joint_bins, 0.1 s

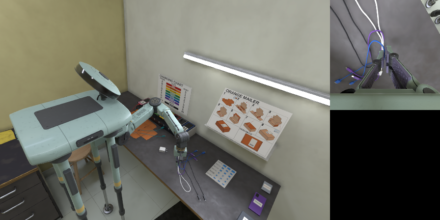R joints -10 105 91 119 -102 -82 -152, 493 -326 831, 0 0 -100, -68 73 0, 3. Torso joints 612. Base. Camera -204 -777 1808, 63 56 -55, 70 -71 8

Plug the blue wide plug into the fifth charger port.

135 130 125 111 123 122 137 0 128 128 128 128
